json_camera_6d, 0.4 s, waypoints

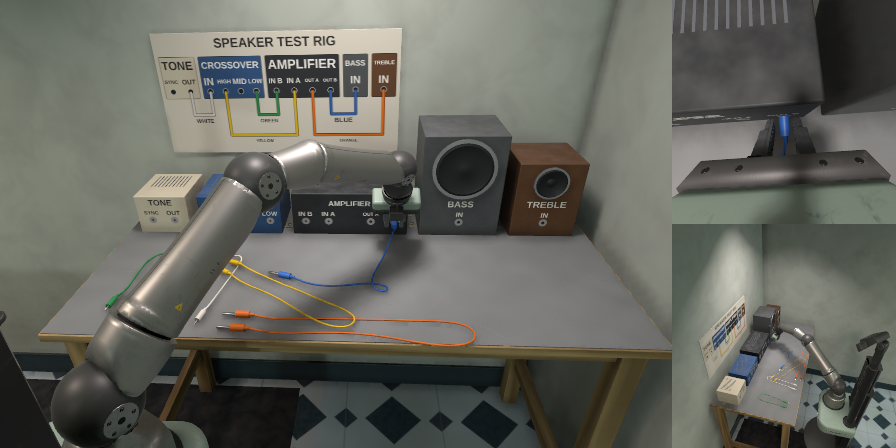R 148 -5 1176, 6 51 86, 100 0 -7, 26. Base. Camera 1431, -3 -87 -49
{"arm": {"position": [0.148, -0.005, 1.176], "rotation": [0.036, -0.861, 0.507, 0.998, 0.002, -0.068], "gripper": 0.026}, "base": [0.000, 0.000, 0.000]}

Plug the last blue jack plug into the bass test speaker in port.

{"arm": {"position": [0.148, -0.009, 1.169], "rotation": [0.035, -0.862, 0.506, 0.998, 0.001, -0.066], "gripper": 0.026}, "base": [0.000, 0.000, 0.000]}
